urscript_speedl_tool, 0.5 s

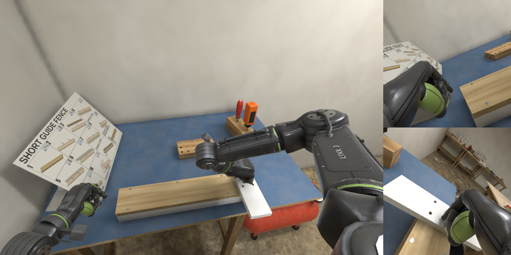R 184 558 402, 21 98 6, 96 -22 16, 0, tips 21 44 81, 17 47 124, 6 43 75, -10 40 66, -22 39 60. L -286 540 314, 28 83 49, 16 46 -87, 0, tips 21 -44 80, 17 -48 124, 6 -44 75, -10 -40 66, -22 -38 59. Base. Camera 1448, 0 62 78, 100 0 0

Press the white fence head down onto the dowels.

speedl(in_tool([-0.001, 0.000, 0.009, 0.00, 0.00, 0.00]), a=5) # right
rq_move(255) # right
set_thumb([0.000, 0.000, 0.000]) # right
set_index([-0.001, 0.003, 0.001]) # right
set_middle([0.000, 0.000, 0.000]) # right
set_ring([0.000, 0.000, 0.000]) # right
set_little([0.000, 0.000, 0.000]) # right
speedl(in_tool([0.001, 0.001, -0.001, 0.00, 0.00, 0.00]), a=5) # left
rq_move(255) # left
set_thumb([0.000, 0.000, 0.000]) # left
set_index([0.000, 0.000, 0.000]) # left
set_middle([0.000, 0.000, 0.000]) # left
set_ring([0.000, 0.000, 0.000]) # left
set_little([0.000, 0.000, 0.000]) # left
set_base([0.000, 0.000, 0.000])
